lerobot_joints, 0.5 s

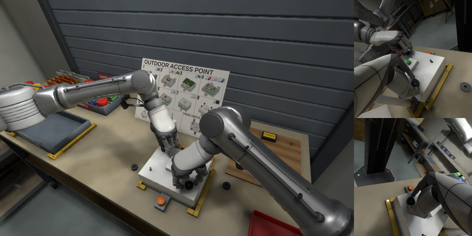R joints 46 55 -39 114 106 -86 -60, 516 -193 94, 1 0 -100, -51 86 0, 15, tips 15 28 134, 16 73 135, 7 47 80, -11 43 71. L joints 76 22 -63 72 110 -78 -67, 627 -70 95, 0 0 -100, 59 81 0, 15, tips 15 -29 135, 16 -72 136, 7 -47 80, -11 -43 71. Torso joints 744. Base. Camera 262 -271 573, 71 28 -64, 32 -95 -6
{"right_j1.pos": 45.8, "right_j2.pos": 55.4, "right_j3.pos": -39.3, "right_j4.pos": 113.7, "right_j5.pos": 106.3, "right_j6.pos": -86.0, "right_j7.pos": -60.3, "right_grip.pos": 15, "right_thumb_x.pos": 14.9, "right_thumb_y.pos": 28.4, "right_thumb_z.pos": 133.9, "right_index_x.pos": 16.3, "right_index_y.pos": 72.8, "right_index_z.pos": 135.4, "right_middle_x.pos": 7.1, "right_middle_y.pos": 46.6, "right_middle_z.pos": 80.1, "right_ring_x.pos": -10.8, "right_ring_y.pos": 43.2, "right_ring_z.pos": 71.1, "left_j1.pos": 75.9, "left_j2.pos": 22.0, "left_j3.pos": -63.0, "left_j4.pos": 72.2, "left_j5.pos": 109.6, "left_j6.pos": -78.2, "left_j7.pos": -66.9, "left_grip.pos": 14, "left_thumb_x.pos": 14.9, "left_thumb_y.pos": -28.8, "left_thumb_z.pos": 134.6, "left_index_x.pos": 16.3, "left_index_y.pos": -72.4, "left_index_z.pos": 135.5, "left_middle_x.pos": 6.9, "left_middle_y.pos": -47.4, "left_middle_z.pos": 79.8, "left_ring_x.pos": -10.7, "left_ring_y.pos": -43.1, "left_ring_z.pos": 71.2, "t1.pos": 743.6, "forward.pos": 0.0, "left.pos": 0.0, "turn_left.pos": 0.0}

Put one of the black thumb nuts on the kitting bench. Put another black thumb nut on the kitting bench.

{"right_j1.pos": 45.9, "right_j2.pos": 55.4, "right_j3.pos": -39.3, "right_j4.pos": 113.7, "right_j5.pos": 106.3, "right_j6.pos": -86.0, "right_j7.pos": -60.3, "right_grip.pos": 9, "right_thumb_x.pos": 15.0, "right_thumb_y.pos": 30.7, "right_thumb_z.pos": 134.0, "right_index_x.pos": 16.9, "right_index_y.pos": 65.5, "right_index_z.pos": 135.5, "right_middle_x.pos": 7.0, "right_middle_y.pos": 46.7, "right_middle_z.pos": 79.6, "right_ring_x.pos": -10.8, "right_ring_y.pos": 43.4, "right_ring_z.pos": 70.7, "left_j1.pos": 75.9, "left_j2.pos": 22.0, "left_j3.pos": -63.0, "left_j4.pos": 72.2, "left_j5.pos": 109.6, "left_j6.pos": -78.2, "left_j7.pos": -66.9, "left_grip.pos": 0, "left_thumb_x.pos": 16.4, "left_thumb_y.pos": -39.6, "left_thumb_z.pos": 132.5, "left_index_x.pos": 17.7, "left_index_y.pos": -62.1, "left_index_z.pos": 133.5, "left_middle_x.pos": 6.9, "left_middle_y.pos": -47.5, "left_middle_z.pos": 78.4, "left_ring_x.pos": -10.7, "left_ring_y.pos": -43.6, "left_ring_z.pos": 69.8, "t1.pos": 743.6, "forward.pos": -0.1, "left.pos": -0.1, "turn_left.pos": 0.0}
